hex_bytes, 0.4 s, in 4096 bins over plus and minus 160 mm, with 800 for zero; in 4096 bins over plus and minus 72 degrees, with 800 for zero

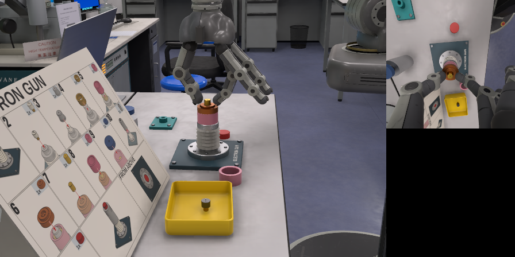R 24 284 981, 0 100 0, 97 0 -26, 21, tips 0 -23 176, 30 121 160, 0 21 178, -30 119 162. Camera 427, -1 34 94, 100 2 0

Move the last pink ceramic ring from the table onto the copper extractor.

756875713800800832A3280072980180080D7F68008D97FC8008147F9
